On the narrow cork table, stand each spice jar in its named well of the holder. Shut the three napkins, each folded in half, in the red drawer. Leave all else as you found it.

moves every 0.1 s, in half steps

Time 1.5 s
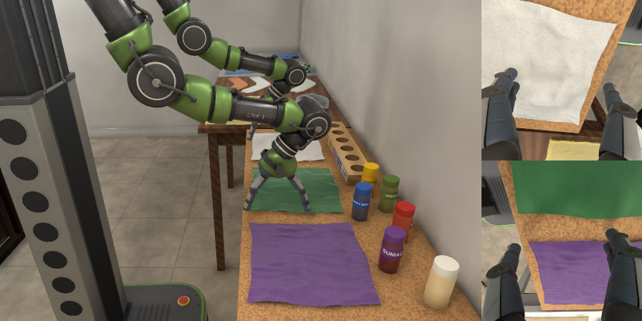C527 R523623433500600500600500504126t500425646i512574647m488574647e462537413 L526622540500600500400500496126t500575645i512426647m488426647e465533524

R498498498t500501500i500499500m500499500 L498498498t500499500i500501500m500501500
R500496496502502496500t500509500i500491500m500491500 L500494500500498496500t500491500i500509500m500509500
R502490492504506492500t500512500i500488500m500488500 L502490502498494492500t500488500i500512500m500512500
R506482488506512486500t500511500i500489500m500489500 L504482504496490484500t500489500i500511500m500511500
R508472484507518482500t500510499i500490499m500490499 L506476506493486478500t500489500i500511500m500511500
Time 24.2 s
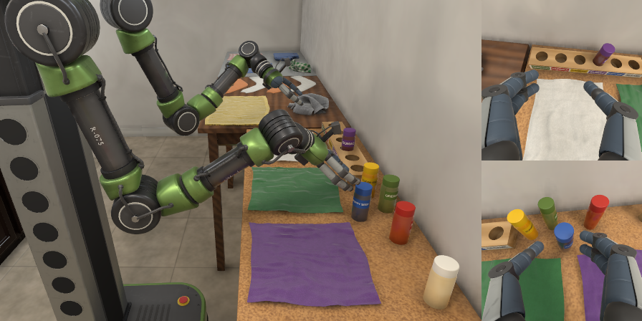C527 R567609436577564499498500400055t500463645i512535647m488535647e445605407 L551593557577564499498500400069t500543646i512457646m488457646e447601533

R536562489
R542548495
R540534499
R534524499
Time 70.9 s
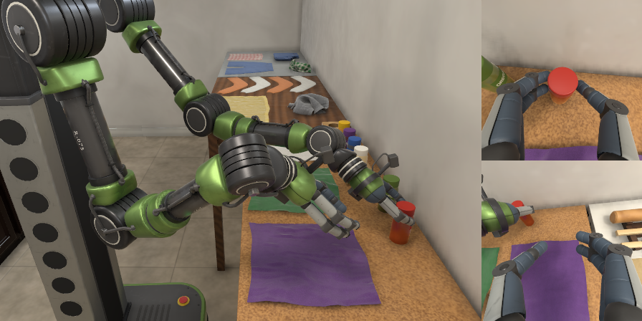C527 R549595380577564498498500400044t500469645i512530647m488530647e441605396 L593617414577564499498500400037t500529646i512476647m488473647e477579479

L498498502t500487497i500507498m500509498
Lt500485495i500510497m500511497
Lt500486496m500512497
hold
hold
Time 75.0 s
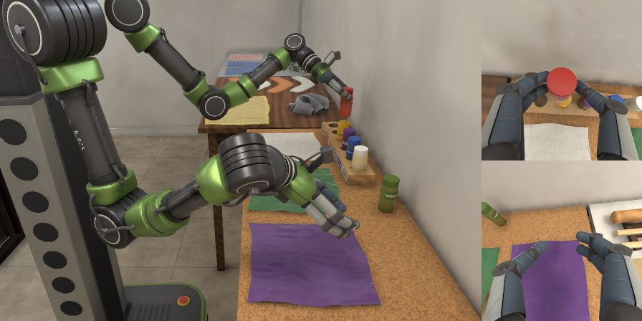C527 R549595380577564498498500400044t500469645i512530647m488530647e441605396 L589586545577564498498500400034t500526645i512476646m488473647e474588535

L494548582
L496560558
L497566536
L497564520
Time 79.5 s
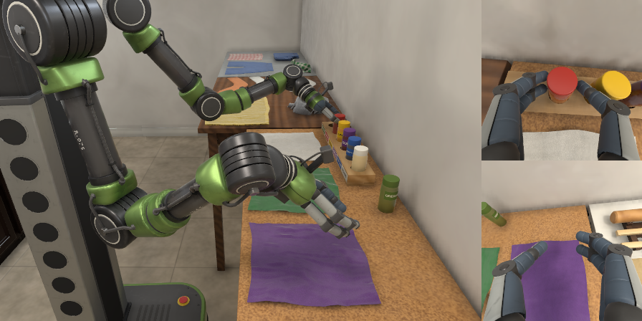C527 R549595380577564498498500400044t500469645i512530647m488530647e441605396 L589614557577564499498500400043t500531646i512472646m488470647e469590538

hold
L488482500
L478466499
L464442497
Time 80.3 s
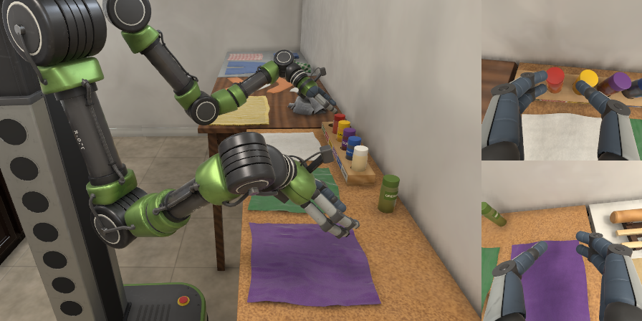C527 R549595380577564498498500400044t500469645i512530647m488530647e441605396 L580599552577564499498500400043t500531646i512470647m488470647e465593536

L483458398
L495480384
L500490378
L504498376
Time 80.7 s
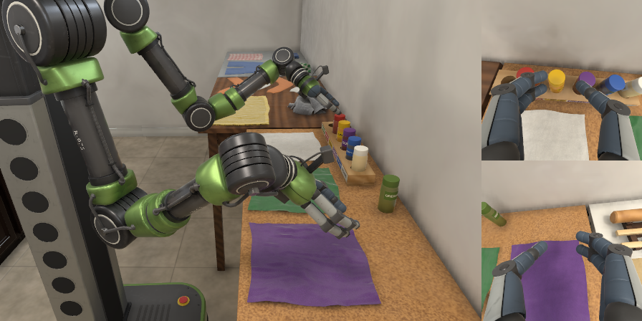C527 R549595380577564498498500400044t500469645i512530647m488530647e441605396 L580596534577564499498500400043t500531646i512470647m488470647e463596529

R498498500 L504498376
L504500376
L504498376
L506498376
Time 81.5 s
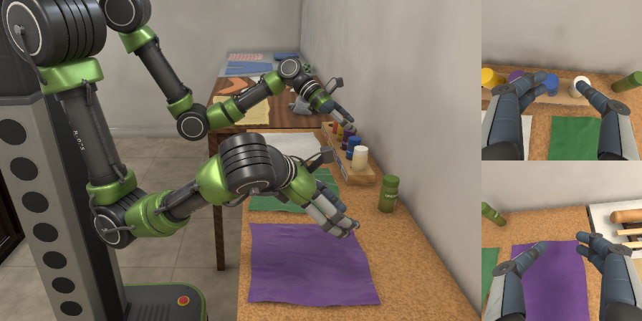C527 R549595380577564498498500400044t500469645i512530647m488530647e441605396 L582596495577564499498500400043t500531646i512470647m488470647e462598515

L504500376
L504500376
L504500378
L504500378
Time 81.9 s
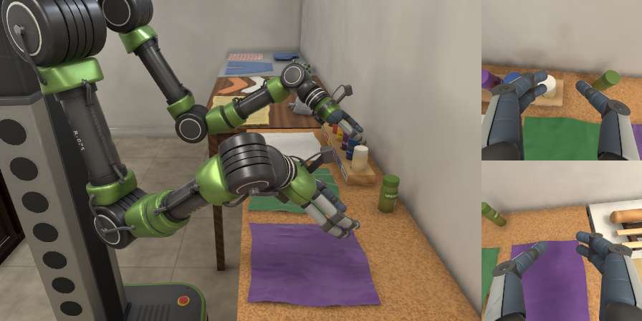C527 R549595380577564498498500400044t500469645i512530647m488530647e441605396 L583596475577564499498500400043t500531646i512470647m488470647e463597508

L504500378
L505502380
L503504386
L501514400
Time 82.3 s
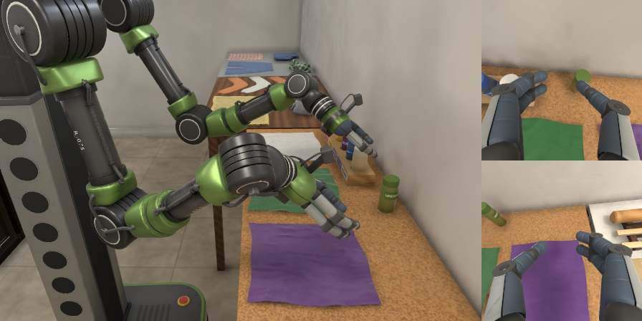C527 R549595380577564498498500400044t500469645i512530647m488530647e441605396 L584597454577564499498500400043t500531646i512470647m488470647e466594499

L500526418
L498536438
L497540454
L497530472
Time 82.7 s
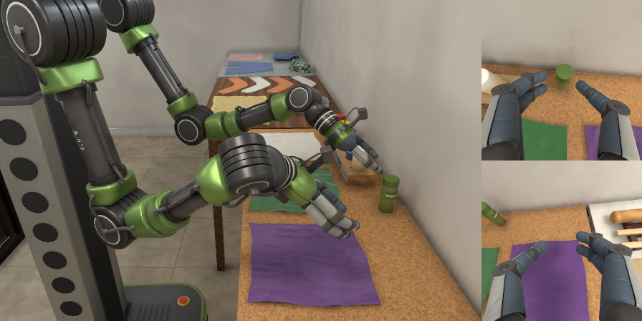C527 R549595380577564498498500400044t500469645i512530647m488530647e441605396 L584603446577564499498500400043t500531646i512470647m488470647e466593496

hold
hold
L498500502
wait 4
L498500504
hold
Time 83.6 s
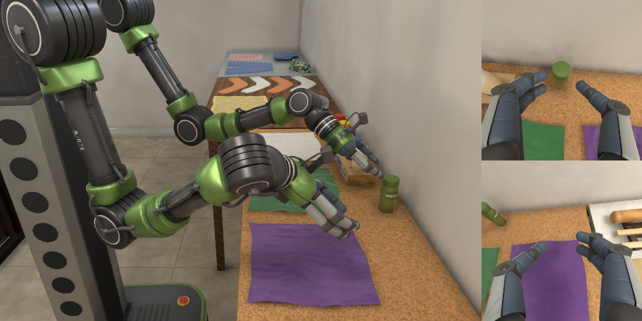C527 R549595380577564498498500400044t500469645i512530647m488530647e441605396 L584604444577564499498500400043t500531646i512470647m488470647e466593495

hold
L498498504
hold
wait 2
L504508502t500506500i500494500m500494500
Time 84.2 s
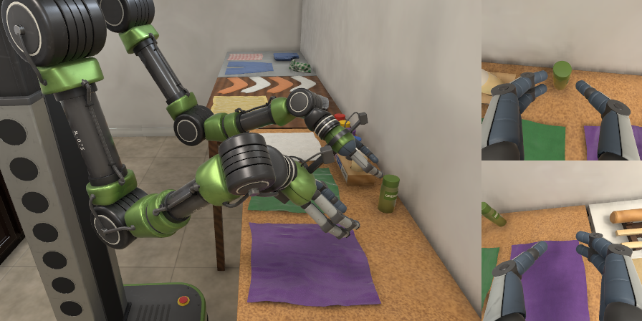C527 R549595380577564498498500400044t500469645i512530647m488530647e441605396 L584604445577564499498500400044t500531646i512470647m488470647e466594496

L512520502
L522530501m500495500
L528534501t500503500
L530536501
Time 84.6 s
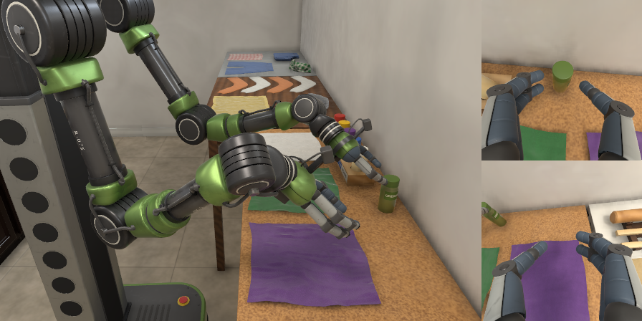C527 R549595380577564498498500400044t500469645i512530647m488530647e441605396 L588609445577564499498500400055t500537646i512465646m488464646e467593495

L532534501i500499500
L532532501
L532530501
L530524501
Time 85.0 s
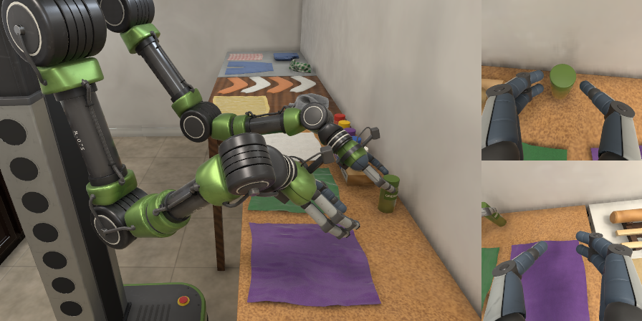C527 R549595380577564498498500400044t500469645i512530647m488530647e441605396 L594615445577564499498500400056t500537646i512464646m488464646e471590495

L524520503
hold
L506504502
L500500502
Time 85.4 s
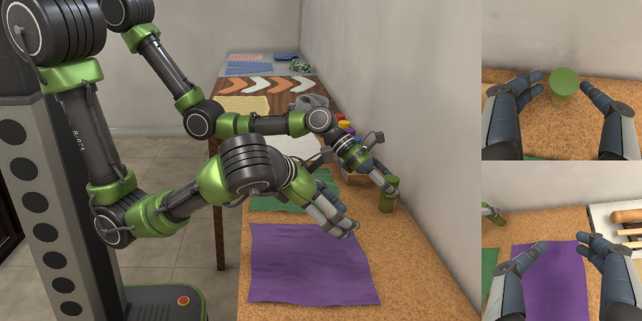C527 R549595380577564498498500400044t500469645i512530647m488530647e441605396 L596617445577564499498500400056t500537646i512464646m488464646e473589494

hold
hold
Lt500495500i500505500m500505500
hold
Lt500495500m500505500
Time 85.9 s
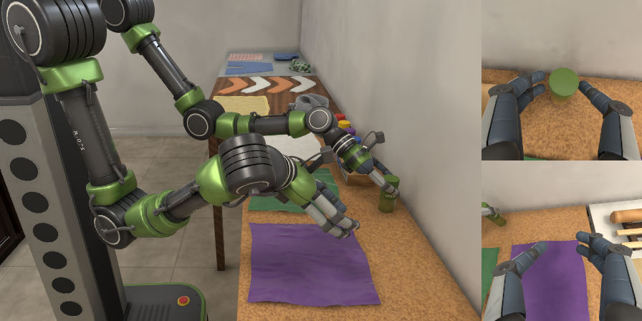C527 R549595380577564498498500400044t500469645i512530647m488530647e441605396 L596617445577564499498500400048t500533646i512468647m488468647e473588494

Lt500495500i500505500m500505500
Lt500495500i500505500m500505500
Lt500495500i500505500m500505500
Lt500495500i500505500m500505500
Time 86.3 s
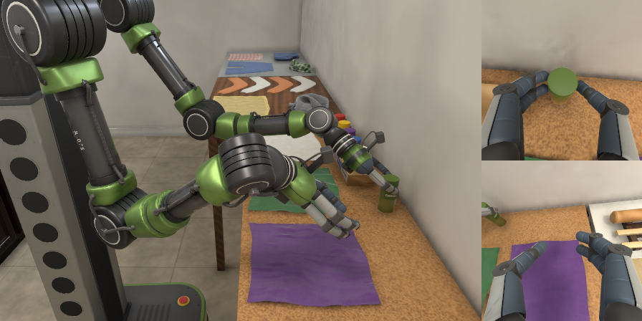C527 R549595380577564498498500400044t500469645i512530647m488530647e441605396 L596617445577564499498500400039t500529646i512473646m488472647e473588494

Lt500499500i500505500m500505500
Li500505500m500500499
Lt500501500i500505500
Lt500498500i500501500m500501500
Lt500493498i500503499m500506499
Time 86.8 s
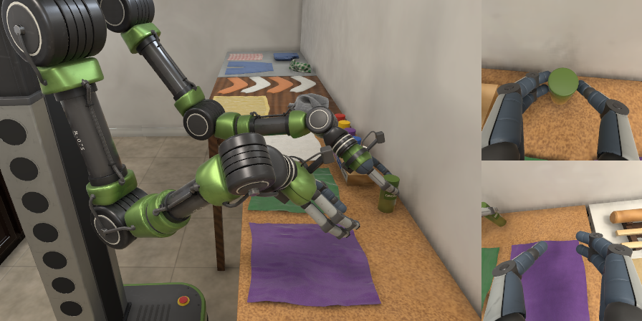C527 R549595380577564498498500400044t500469645i512530647m488530647e441605396 L596617445577564499498500400038t500530646i512477647m488473646e473588494

Lt500487497i500506498m500509499
Lt500485496i500510497m500511498
hold
Lt500487496i500510497m500512497
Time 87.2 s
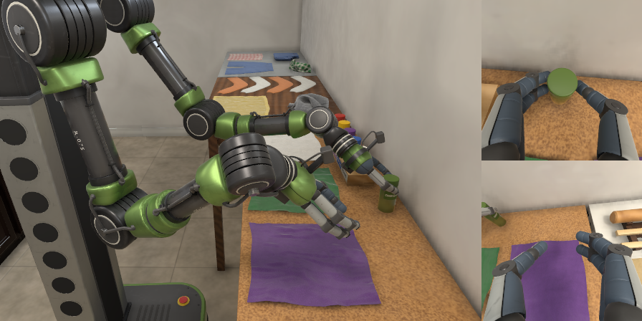C527 R549595380577564498498500400044t500469645i512530647m488530647e441605396 L596617445577564499498500400034t500527645i512477647m488474647e473588494

hold
hold
L498480502
L498460502
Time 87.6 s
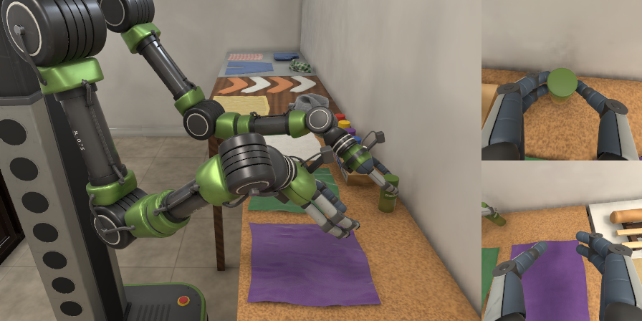C527 R549595380577564498498500400044t500469645i512530647m488530647e441605396 L596617445577564499498500400034t500526645i512477647m488474647e473588494

L498432502
L498410502
L496392510
L497382520
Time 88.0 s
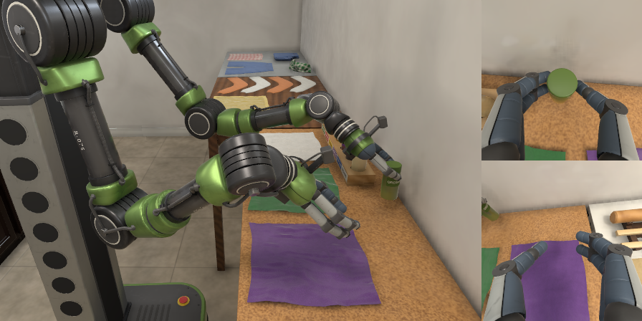C527 R549595380577564498498500400044t500469645i512530647m488530647e441605396 L596605445577564499498500400034t500526645i512477646m488474647e475587494

L495386542
L494398562
L493422586
L493442604
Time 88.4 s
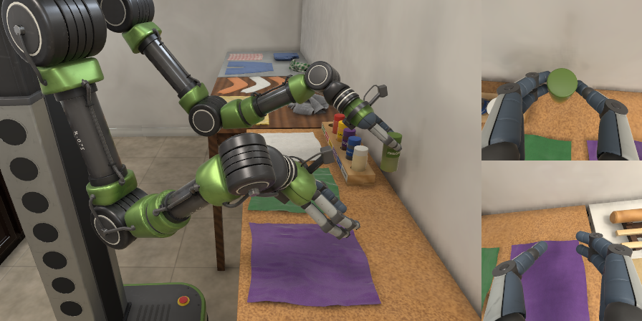C527 R549595380577564498498500400044t500469645i512530647m488530647e441605396 L596588453577564499498500400034t500526645i512477646m488474647e477586496

L491466618
L492482624
L492494626
L492498626
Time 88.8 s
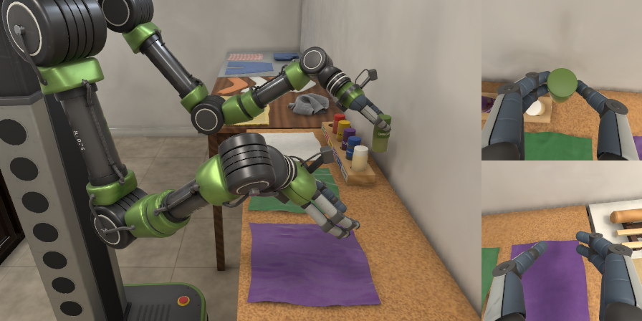C527 R549595380577564498498500400044t500469645i512530647m488530647e441605396 L595584472577564498498500400034t500526645i512477646m488474647e477588504

L492498626
L490500626
L490498626
L492498626
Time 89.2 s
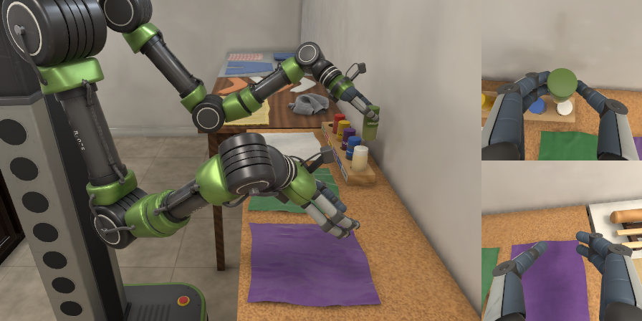C527 R549595380577564498498500400044t500469645i512530647m488530647e441605396 L594584492577564498498500400034t500526645i512477646m488474647e475590513

L492496626
L492498626
L490498626
L490498626
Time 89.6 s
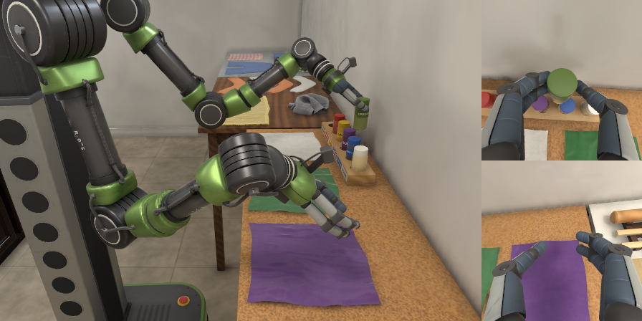C527 R549595380577564498498500400044t500469645i512530647m488530647e441605396 L593584512577564498498500400034t500526645i512477646m488474647e475590521

L492496626
L492498626
L492498626
L492498626
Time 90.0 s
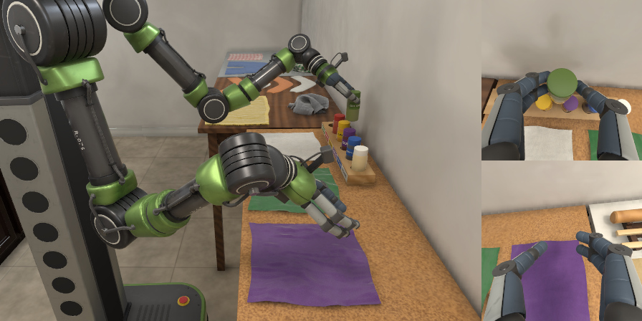C527 R549595380577564498498500400044t500469645i512530647m488530647e441605396 L592584532577564498498500400034t500526645i512477646m488474647e475588530

L490498626
L490498624
L490502624t500488497m500513496
L492508622
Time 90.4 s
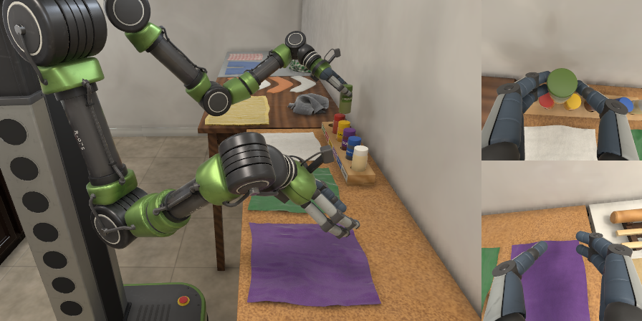C527 R549595380577564498498500400044t500469645i512530647m488530647e441605396 L591585552577564498498500400034t500526645i512477646m488474647e476585539

L491518618
L491530610
L493546588
L494560564
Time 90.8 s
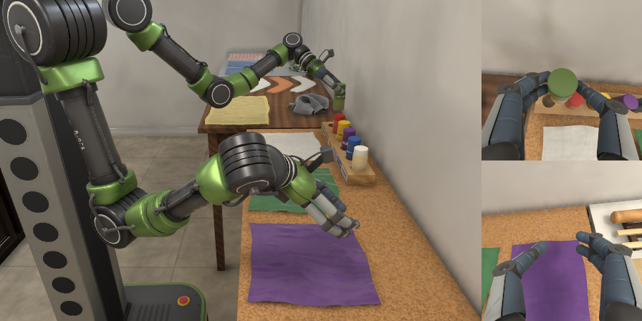C527 R549595380577564498498500400044t500469645i512530647m488530647e441605396 L590589570577564498498500400034t500527645i512477646m488474646e477581547

L495566540
L497566524
L496556510
L496544504
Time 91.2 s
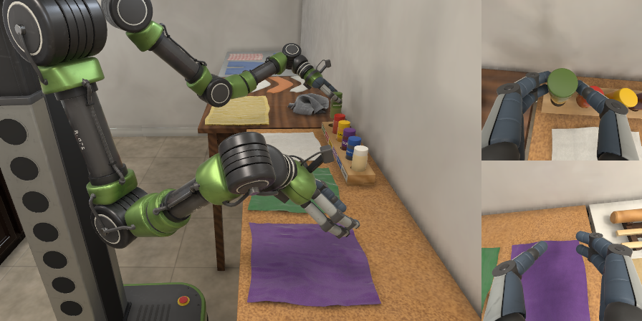C527 R549595380577564498498500400044t500469645i512530647m488530647e441605396 L590600575577564498498500400034t500527645i512477646m488474646e475582549

L496526500
L498512500
hold
hold
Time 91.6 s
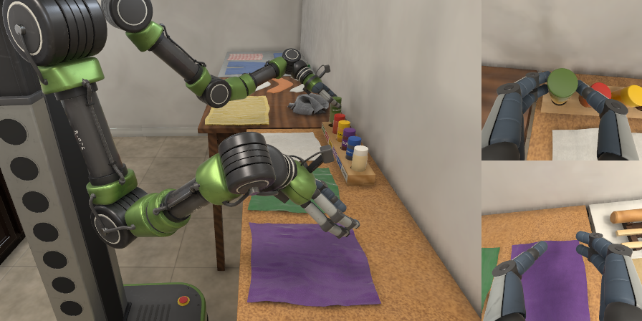C527 R549595380577564498498500400044t500469645i512530647m488530647e441605396 L589603575577564499498500400034t500527645i512477646m488474646e475582549

hold
hold
hold
L498496496
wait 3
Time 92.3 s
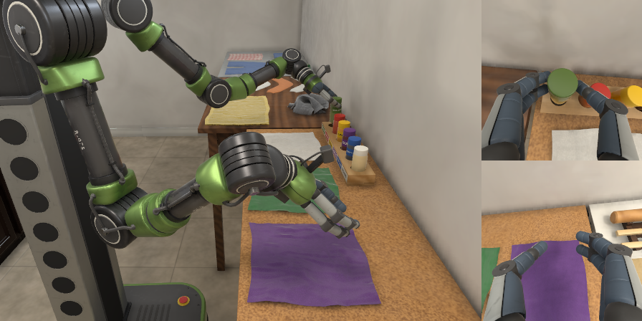C527 R549595380577564498498500400044t500469645i512530647m488530647e441605396 L590603575577564499498500400034t500527645i512477646m488474646e475582548

hold
L498504498
L498512498
L496520496
L496522498
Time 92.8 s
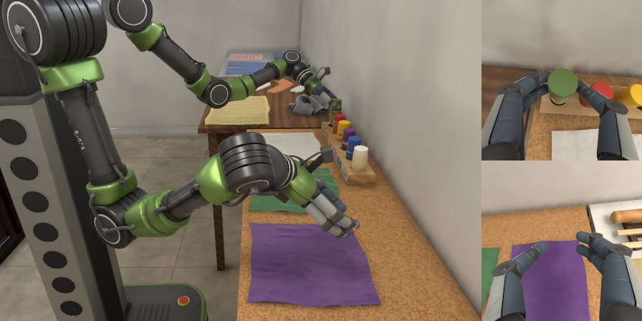C527 R549595380577564498498500400044t500469645i512530647m488530647e441605396 L590606575577564499498500400034t500527645i512477646m488474646e474583548

L496524498
L498524498
L498524498
L498524498
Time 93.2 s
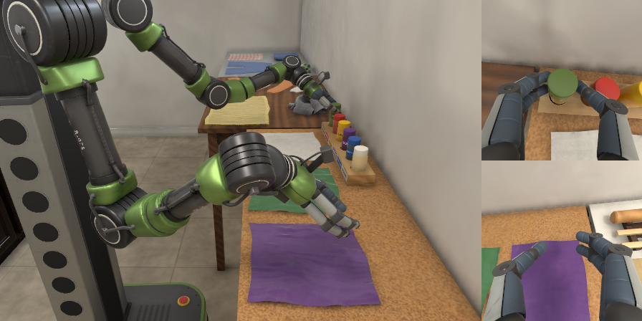C527 R549595380577564498498500400044t500469645i512530647m488530647e441605396 L590610575577564499498500400034t500527645i512477646m488474646e474583548

L498522498
L498520500
L498516500
L498512500
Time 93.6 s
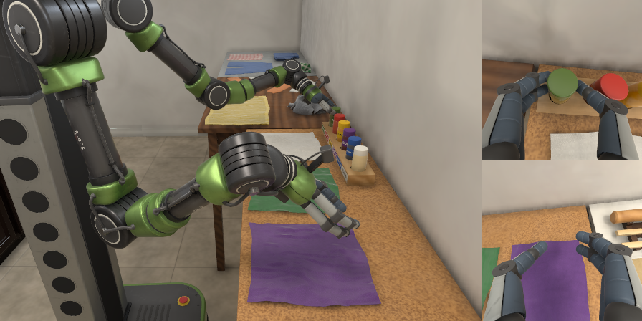C527 R549595380577564498498500400044t500469645i512530647m488530647e441605396 L590613575577564499498500400034t500527645i512477646m488474646e474583548

L498506498
hold
hold
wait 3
L498500498
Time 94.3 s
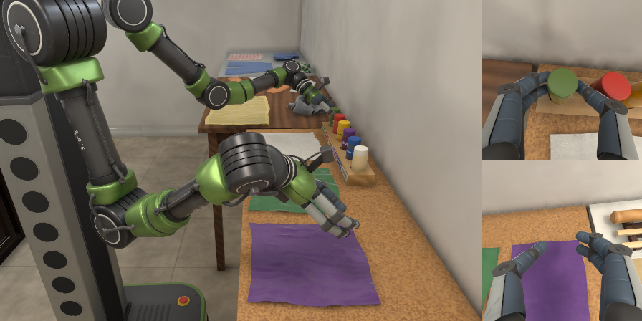C527 R549595380577564498498500400044t500469645i512530647m488530647e441605396 L590614575577564499498500400034t500527645i512477646m488474646e474583548

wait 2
Lt500494499i500505499m500507499
Lt500501500i500501500m500500501
Lt500501500i500498500m500499500
Lt500503500i500497500m500497500
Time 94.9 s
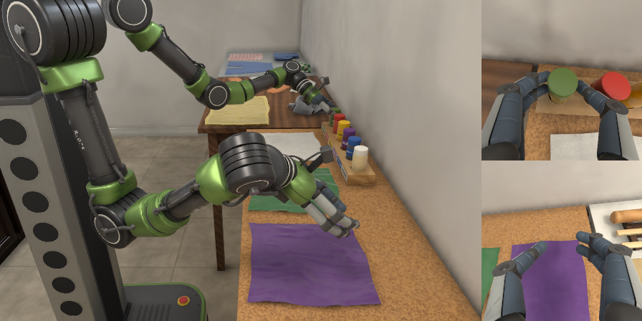C527 R549595380577564498498500400044t500469645i512530647m488530647e441605396 L590614575577564499498500400037t500528646i512476647m488473647e474583548

L498500500t500503500i500497500m500497500
hold
L498498500t500501500m500499500
Li500497500
hold
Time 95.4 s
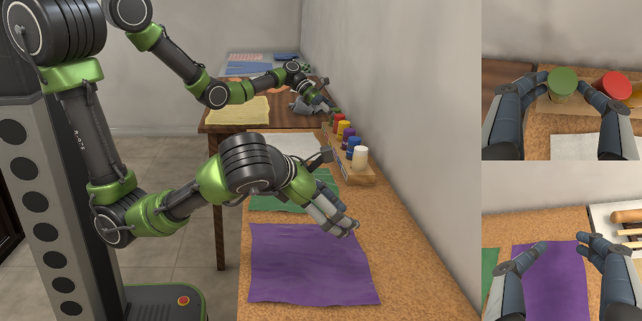C527 R549595380577564498498500400044t500469645i512530647m488530647e441605396 L590615575577564499498500400043t500531646i512472647m488470647e474583548

hold
hold
L490482500i500499500
L478464501
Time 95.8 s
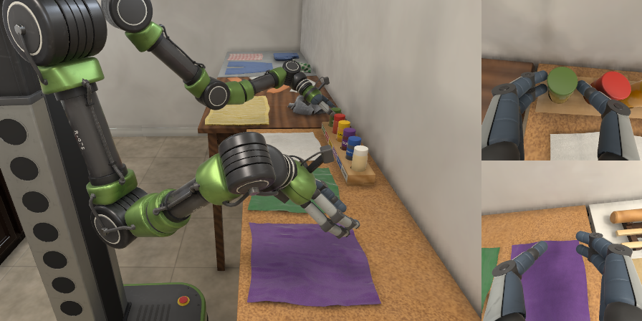C527 R549595380577564498498500400044t500469645i512530647m488530647e441605396 L589614575577564499498500400043t500531646i512470647m488470647e473584548

L462444499
L450432495
L438428486
L429428474
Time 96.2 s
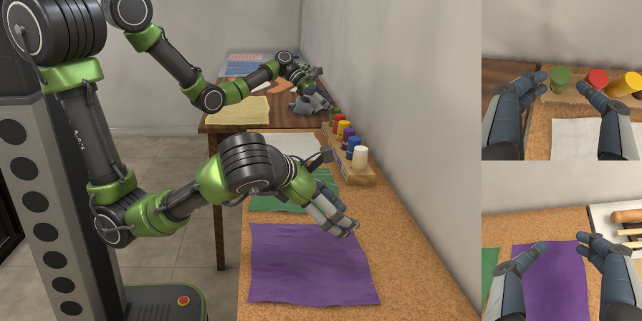C527 R549595380577564498498500400044t500469645i512530647m488530647e441605396 L581604574577564499498500400044t500531646i512470647m488470647e469587546

L427438464
L431448458
L441462456
L449472457
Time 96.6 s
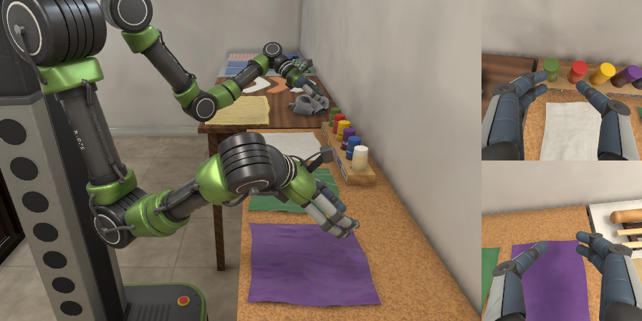C527 R549595380577564498498500400044t500469645i512530647m488530647e441605396 L571596568577564499498500400044t500531646i512470647m488470647e463593542

L459480463
L465486469
L477490481
hold
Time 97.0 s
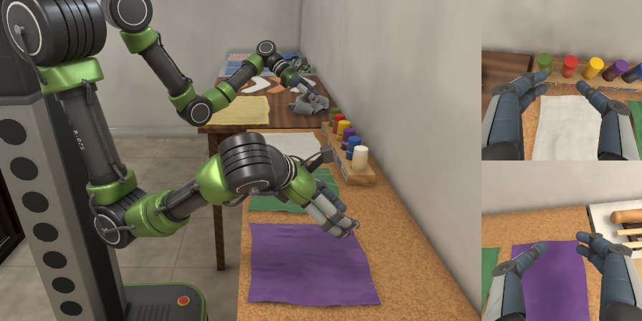C527 R549595380577564498498500400044t500469645i512530647m488530647e441605396 L566594563577564499498500400044t500531646i512470647m488470647e459596539

hold
hold
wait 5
B497501500
B488503498
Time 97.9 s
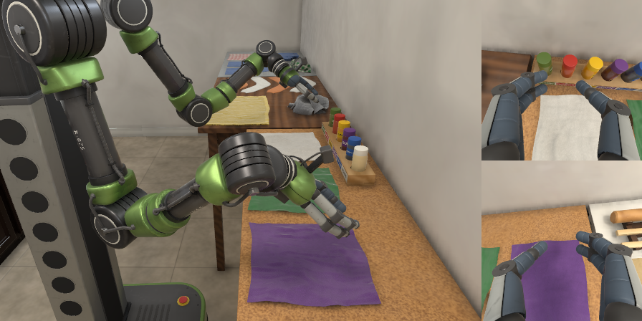C527 R549595380577564498498500400044t500469645i512530647m488530647e441605396 L566594563577564499498500400044t500531646i512470647m488470647e458596539

B475506496
B462509494
L488492502 B451512492
B442515491
